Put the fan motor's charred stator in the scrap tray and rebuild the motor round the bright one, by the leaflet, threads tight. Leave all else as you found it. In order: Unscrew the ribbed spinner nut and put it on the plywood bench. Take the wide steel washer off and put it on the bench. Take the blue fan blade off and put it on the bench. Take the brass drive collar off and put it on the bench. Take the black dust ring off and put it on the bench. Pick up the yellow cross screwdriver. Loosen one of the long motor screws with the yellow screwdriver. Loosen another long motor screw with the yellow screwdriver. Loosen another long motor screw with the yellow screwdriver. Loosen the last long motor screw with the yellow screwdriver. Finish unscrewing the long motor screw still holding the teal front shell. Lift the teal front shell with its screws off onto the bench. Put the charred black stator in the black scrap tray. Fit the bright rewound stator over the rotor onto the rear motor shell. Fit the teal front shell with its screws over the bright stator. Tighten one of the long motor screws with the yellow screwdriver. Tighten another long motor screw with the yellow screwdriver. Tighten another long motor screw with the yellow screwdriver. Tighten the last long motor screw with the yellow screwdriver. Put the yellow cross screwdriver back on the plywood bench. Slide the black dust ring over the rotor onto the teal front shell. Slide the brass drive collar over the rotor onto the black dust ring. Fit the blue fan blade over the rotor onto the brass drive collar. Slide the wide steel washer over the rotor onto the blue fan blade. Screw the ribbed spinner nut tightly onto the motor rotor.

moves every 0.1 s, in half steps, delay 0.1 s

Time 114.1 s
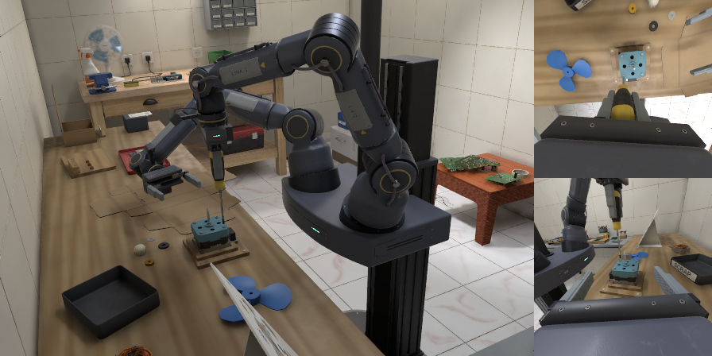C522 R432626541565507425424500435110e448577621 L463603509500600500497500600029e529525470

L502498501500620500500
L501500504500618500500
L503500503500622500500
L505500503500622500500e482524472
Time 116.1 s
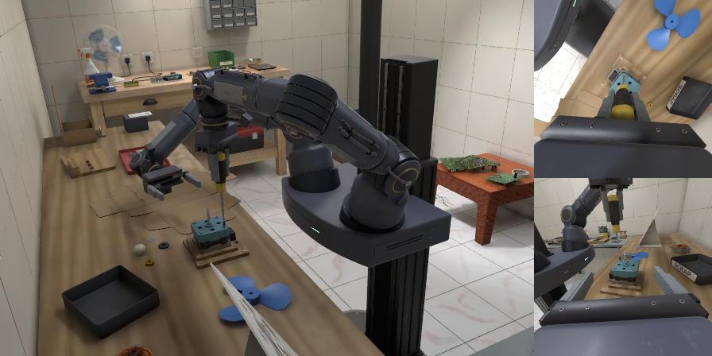C522 R432626541565507425424500435110e448577621 L464605510500600500463500407029e516545451

L501502502500378500500
L501502502500378500500
L500502500500380500500
L500502500500380500500e510478522
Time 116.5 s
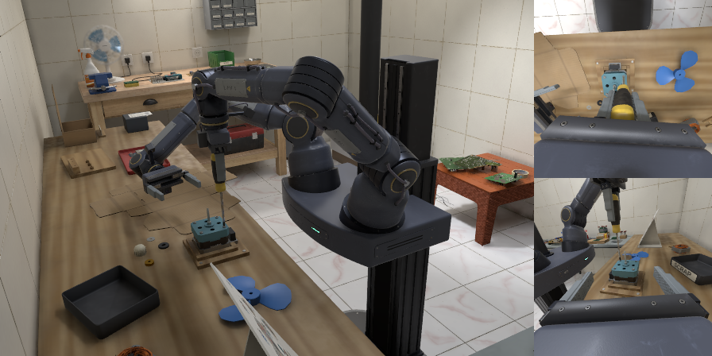C522 R432626541565507425424500435110e448577621 L464605510500600500548500413029e520538456

L500502500500376500500
L499502498500378500500
L499502498500378500500
L499502496500378500500
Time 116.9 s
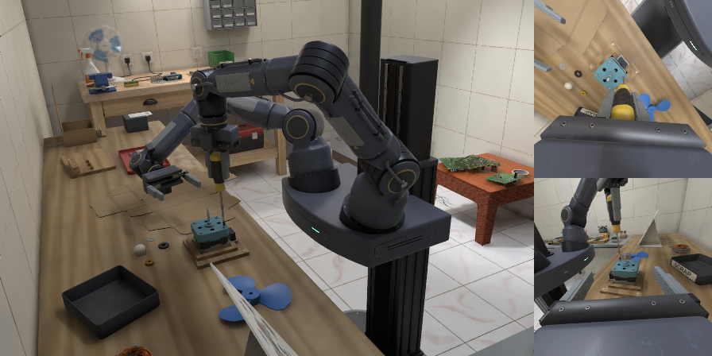C522 R432626541565507425424500435110e448577621 L463605510500600500599500483029e523532461

L501502496500376500500
L501502496500376500500e509482520
Re502506506 L501502496500376500500
L503502495500376500500
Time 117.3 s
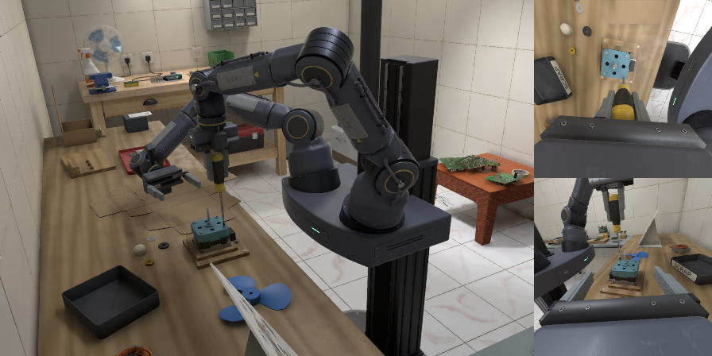C522 R432626541565507425424500435110e448578622 L463605510500600500575500567029e526528466

L503502495500376500500
L505502495500378500500
L505502497500380500500
L505502497500376500500
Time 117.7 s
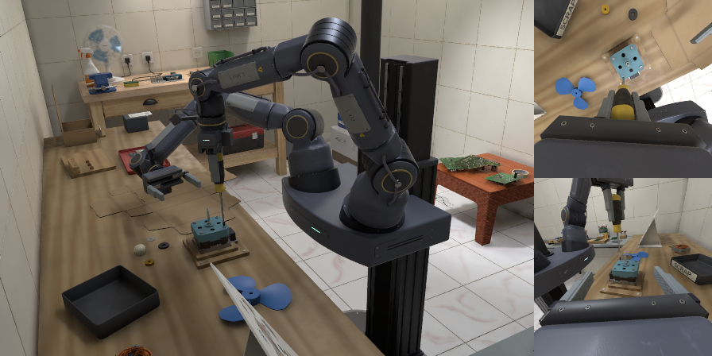C522 R432626541565507425424500435110e448578622 L463605509500600500494500600029e529524471

L506502498498378501500
L508502498500378500500
L508502498500376500500e509490520
L506502498500376500500e507492521
